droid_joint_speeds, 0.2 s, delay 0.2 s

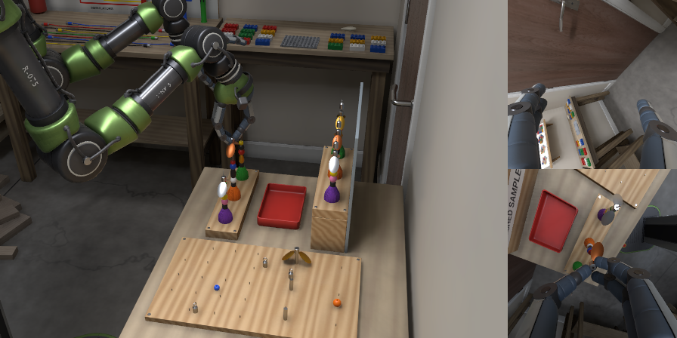R joints -20 10 107 -13 -83 -161, 537 -80 181, -7 0 -100, -100 4 7, 1, tips 0 -10 145, 12 11 147, -12 5 146. L joints 0 9 109 0 -102 0, 642 221 226, 83 0 -56, -56 0 -83, 126, tips 0 75 145, 12 -74 147, -12 -74 147. Torso joints 778. Base. Camera 126 -1176 826, 33 78 -53, 92 -40 -1

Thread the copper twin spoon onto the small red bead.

[0.00, -0.01, -0.04, 0.00, 0.05, 0.02, 1.00, 0.000, 0.000, 0.000, 0.000, 0.000, 0.000, 0.000, 0.000, 0.000, 0.00, 0.00, 0.00, 0.00, 0.00, 0.00, 0.00, 0.000, 0.000, 0.000, 0.000, 0.000, 0.000, 0.000, 0.000, 0.000, 0.000, 0.000, 0.000, 0.00]
